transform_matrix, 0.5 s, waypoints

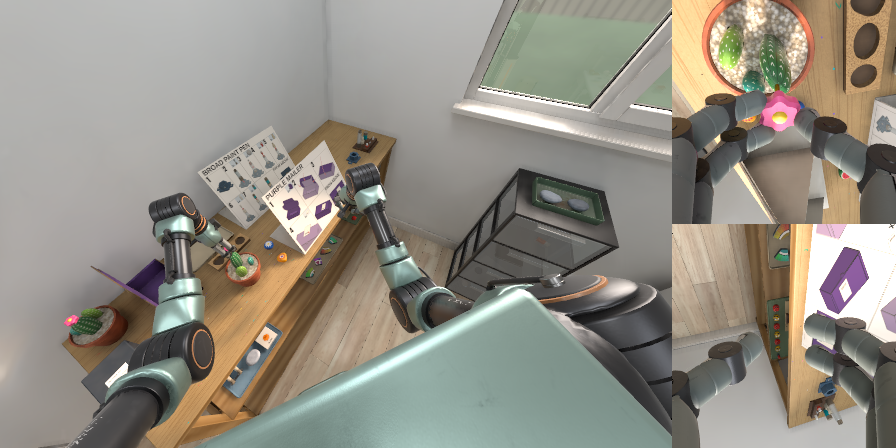R 604 -275 237, 43 -7 -90, 72 63 29, 27, tips 0 -23 145, 12 21 146, -12 22 146. L 631 148 197, 15 -17 -97, 92 38 7, 14, tips 0 15 145, 12 -19 146, -12 -13 146. Base. Head -22 51. Camera 125 -29 819, 58 -24 -78, -38 -92 0
right matrix: -0.543 0.724 0.425 0.604 0.777 0.625 -0.071 -0.275 -0.317 0.292 -0.902 0.237; gripper: 0.027; thumb: 0.000 -0.023 0.145; index: 0.012 0.021 0.146; middle: -0.012 0.022 0.146
left matrix: -0.361 0.921 0.145 0.631 0.908 0.382 -0.170 0.148 -0.212 0.071 -0.975 0.197; gripper: 0.014; thumb: 0.000 0.015 0.145; index: 0.012 -0.019 0.146; middle: -0.012 -0.013 0.146
base: 0.000 0.000 0.000
head: -0.392 0.896

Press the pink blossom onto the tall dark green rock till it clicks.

right matrix: -0.546 0.726 0.419 0.604 0.777 0.626 -0.072 -0.275 -0.314 0.287 -0.905 0.237; gripper: 0.028
left matrix: -0.365 0.920 0.145 0.631 0.908 0.386 -0.165 0.148 -0.207 0.071 -0.976 0.183; gripper: 0.000; thumb: 0.000 -0.005 0.136; index: 0.012 -0.003 0.140; middle: -0.012 0.000 0.142
